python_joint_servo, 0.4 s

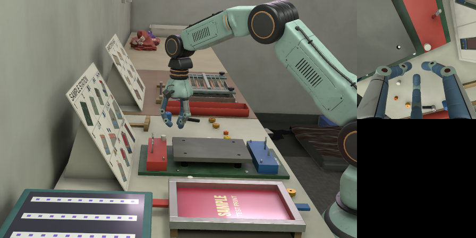R joints 45 35 72 8 66 7, 409 -417 91, 0 1 -100, 57 -82 -1, 25, tips 0 -20 146, 18 10 147, -17 10 147. Torso joints 208. Base. Camera 475 1034 561, -5 -95 -30, -100 3 5
arm.servo_j([0.792, 0.615, 1.257, 0.147, 1.152, 0.120])
arm.gripper.move(0.025)
arm.move_thumb(0.000, -0.020, 0.146)
arm.move_index(0.018, 0.010, 0.147)
arm.move_middle(-0.017, 0.010, 0.147)
torso.move(0.208)
base.move(0.000, 0.000, 0.000)

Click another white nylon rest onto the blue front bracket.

arm.servo_j([0.940, 0.597, 1.342, 0.164, 1.109, 0.060])
